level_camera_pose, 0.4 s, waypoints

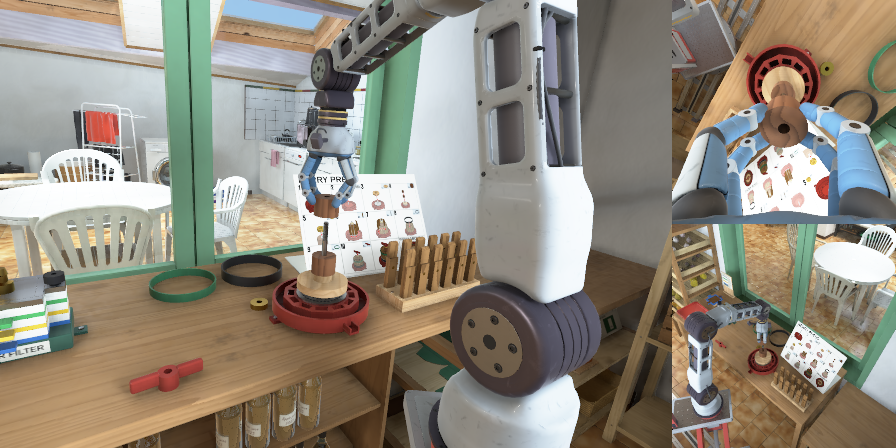R -6 173 792, 0 100 0, -95 0 31, 33, tips 19 -24 146, 18 24 146, -18 24 146, -18 -24 146. Camera 437, 2 28 96, 100 -7 0
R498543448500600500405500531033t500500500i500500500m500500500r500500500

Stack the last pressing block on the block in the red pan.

R499549448500600500405500530018t499531485i500455473m500456474r500545475
